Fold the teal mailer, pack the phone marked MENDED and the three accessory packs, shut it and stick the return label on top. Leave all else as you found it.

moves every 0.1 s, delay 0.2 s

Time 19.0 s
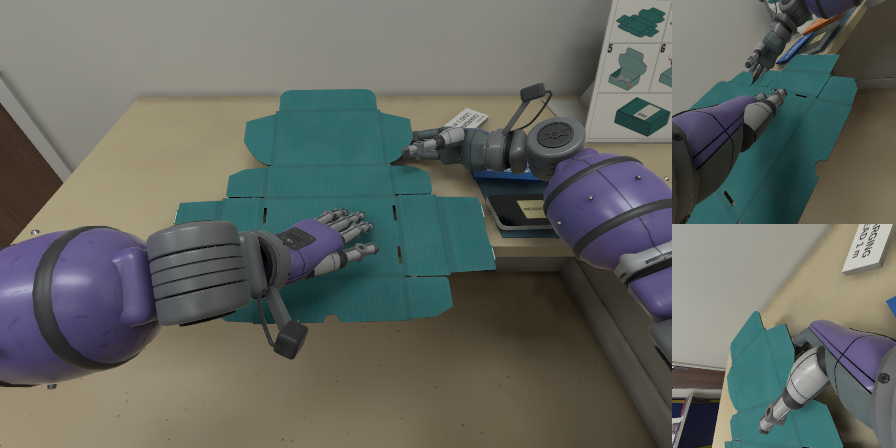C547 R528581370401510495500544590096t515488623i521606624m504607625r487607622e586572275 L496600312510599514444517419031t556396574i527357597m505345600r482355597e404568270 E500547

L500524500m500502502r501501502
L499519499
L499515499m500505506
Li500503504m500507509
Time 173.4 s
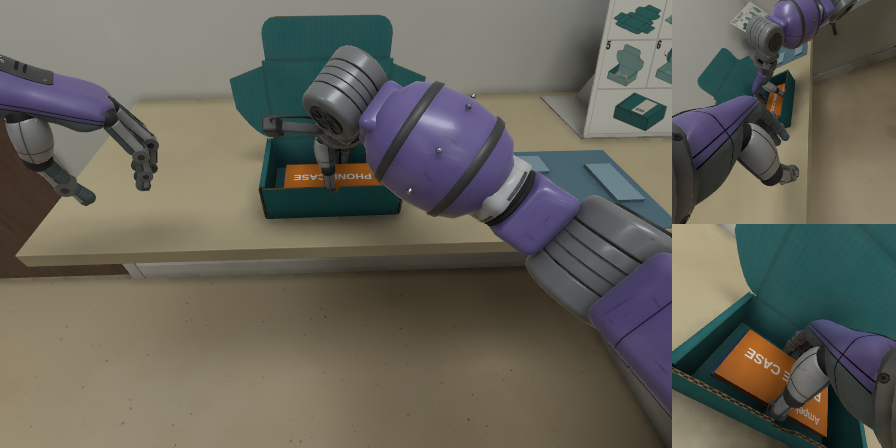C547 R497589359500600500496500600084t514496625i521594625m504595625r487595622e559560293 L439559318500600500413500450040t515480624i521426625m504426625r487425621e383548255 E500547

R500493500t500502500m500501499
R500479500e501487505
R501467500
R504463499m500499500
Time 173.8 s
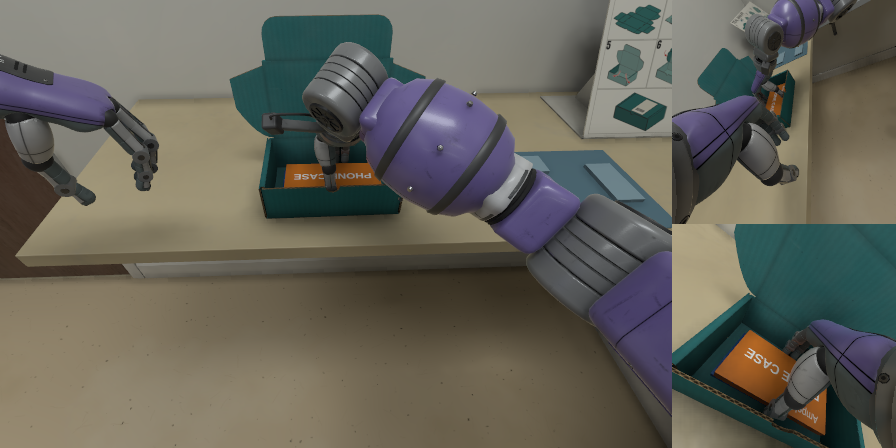C547 R497586359500600500496500600082t514499625i521594625m504597625r487595622e559558294 L439559318500600500413500450040t515480624i521426625m504426625r487425621e383547255 E500547

R512464495t500499500i500501500m500500501r500501500
R523467491t500497500i500505500m500503501r500505500
R530473488t500496499i500505500
R530478488
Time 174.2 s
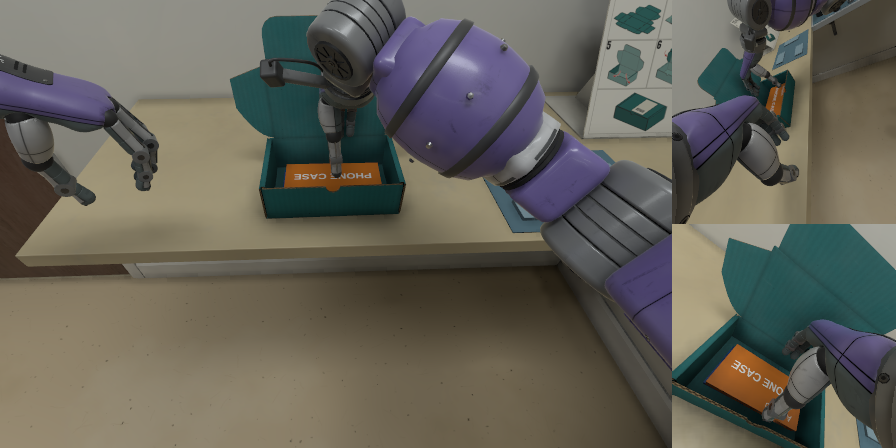C547 R502571357500600501496499600085t514497625i521596625m504597625r487597622e563552295 L439559318500600500413500450040t515480624i521426625m504426625r487425621e383548255 E500547

R522484491t501498499
R511492496
R503498499
hold
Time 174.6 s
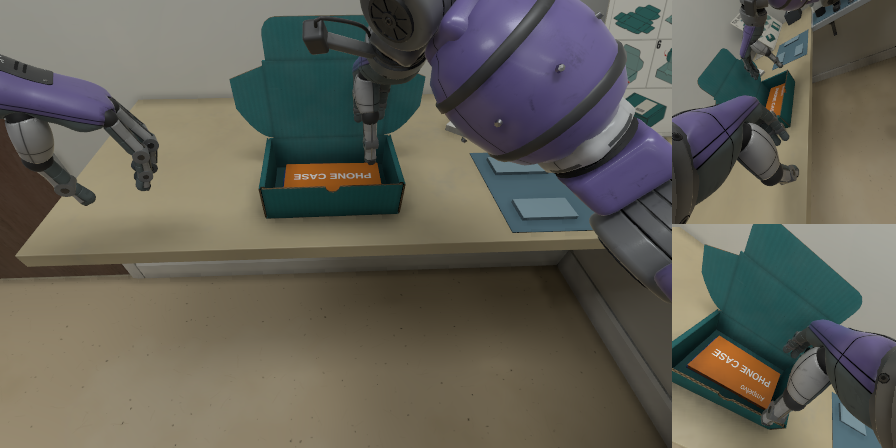C547 R511564353500600501496499600090t515494624i521600625m504600625r487600622e570550294 L439559318500600500413500450040t515480624i521426625m504426625r487425621e383548255 E500547

hold
R516501499500495500500e517499494 L497500490
R532501498500490500500t500501500r500499500e532500488 L493500480
R547501497500487500500i500499500m500499500 L491499475
R550501496499486500500t500502500i500498500m500498500r500498500 L492500477
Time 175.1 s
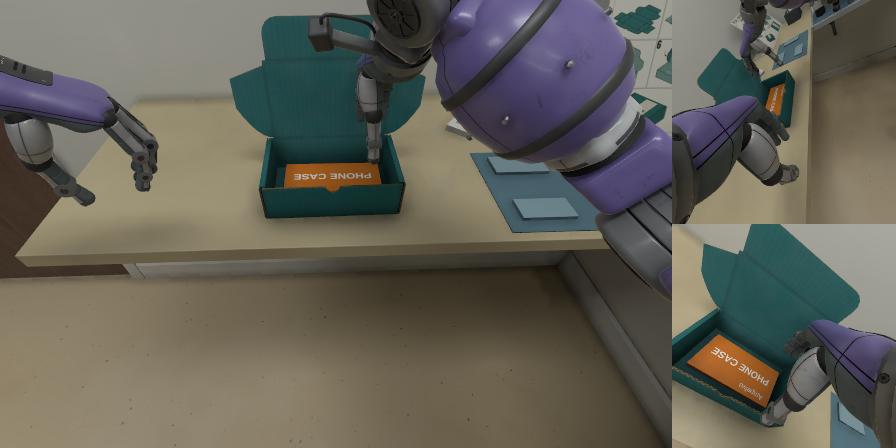C547 R513564353500600500494500600090t515494624i521600625m504600625r487600622e573550293 L439559317500600500413500450040t515480624i521426625m504426625r487425621e382547254 E500547

R554501497500485500500t500504501i500498501m500499500 L494500486
R552502498500485500500t500502500i500498500m500498500 L498500495
R550504504500484500500t500504501i500498500m500499500r500498500
R546507511499483500500t500508501i500495500m500498500r500496500
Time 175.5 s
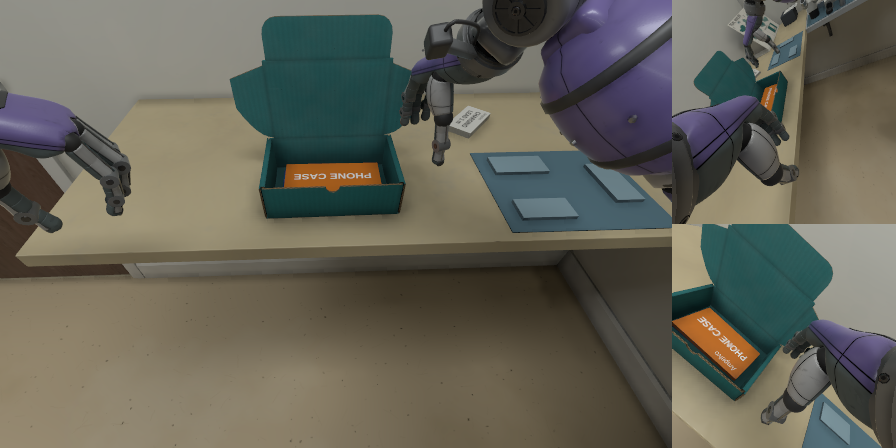C547 R533564352500600500474500597087t515497625i521598626m504598625r487598622e590551284 L436559308500600500413500450040t515480624i521426625m504426625r487425621e377542243 E500547

R540510519499483500500t500501500i500498500m500497500
R534512526500482500500t500502500m500499500r500496500
R531513531500482500500t500496499m500498500r500499500
R528513532501482500500t500501499i500497500m500495500r500497500
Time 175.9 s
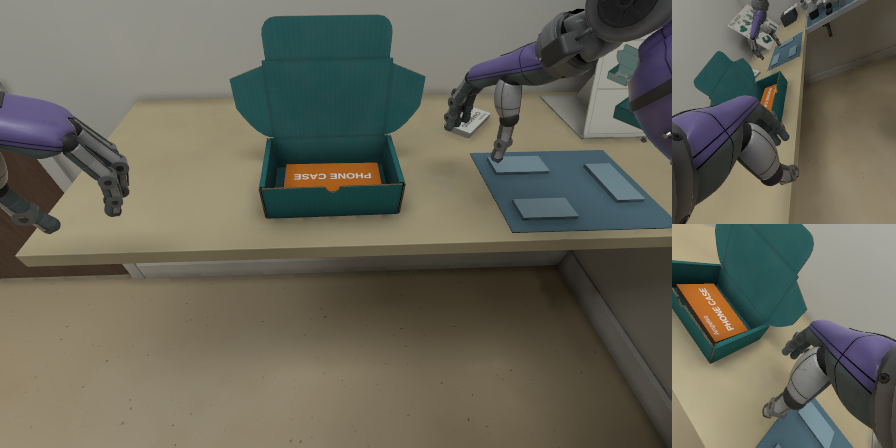C547 R552567356500600500452500588077t515503625i521594626m504596625r487595622e598551277 L435559308500600500413500450040t515480624i521426625m504426625r487425621e377542243 E500547

R525513530501483500500
R523512527501485499500t500501500i500501500m500499500
R514507516501491499500t500507501i500496500m500498500
Rt500501500i500499500m500499500
